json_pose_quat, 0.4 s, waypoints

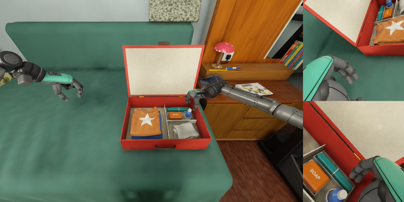R 709 -237 128, 0 0 -100, 96 29 0, 48, tips 15 15 124, 23 79 125, 7 78 125, -10 40 66, -21 39 60. L 619 360 269, 1 0 -100, -69 73 -1, 34, tips 15 -23 125, 24 -71 125, 7 -72 126, -10 -40 66, -22 -39 59. Base. Head 0 27. Camera 207 0 622, 73 0 -68, 0 -100 0
{"right": {"position": [0.709, -0.237, 0.128], "rotation": [0.001, -0.597, -0.802, 0.000], "gripper": 0.048, "thumb": [0.015, 0.015, 0.124], "index": [0.023, 0.079, 0.125], "middle": [0.007, 0.078, 0.125], "ring": [-0.010, 0.040, 0.066], "little": [-0.021, 0.039, 0.060]}, "left": {"position": [0.619, 0.360, 0.269], "rotation": [0.005, -0.370, 0.929, -0.001], "gripper": 0.034, "thumb": [0.015, -0.023, 0.125], "index": [0.024, -0.071, 0.125], "middle": [0.007, -0.072, 0.126], "ring": [-0.010, -0.040, 0.066], "little": [-0.022, -0.039, 0.059]}, "base": [0.000, 0.000, 0.000], "head": [-0.001, 0.479]}

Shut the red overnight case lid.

{"right": {"position": [0.710, -0.184, 0.269], "rotation": [-0.073, -0.633, -0.766, -0.090], "index": [0.023, 0.078, 0.125]}, "left": {"ring": [-0.010, -0.041, 0.065], "little": [-0.021, -0.039, 0.059]}}
